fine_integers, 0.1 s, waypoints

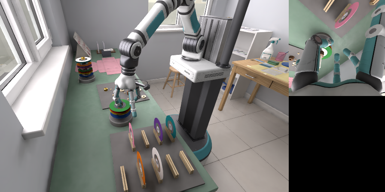R 613 302 201, 15 4 -99, 97 -22 14, 40, tips 0 -28 146, 112 -36 130, 16 22 147, -16 22 147, -113 -37 129. Base. Camera 719 864 606, -29 -79 -54, -94 33 2
61252,30221,20140,23943,19251,2221,3960,0,-2805,14617,11185,-3640,13011,1649,2223,14684,-1619,2246,14694,-11272,-3683,12895,0,0,0

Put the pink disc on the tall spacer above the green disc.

60857,35350,16941,23334,19710,2697,3934,0,-2814,14617,11393,-3658,12790,1567,2207,14589,-1606,2239,14698,-11204,-3696,12976,25,-53,2
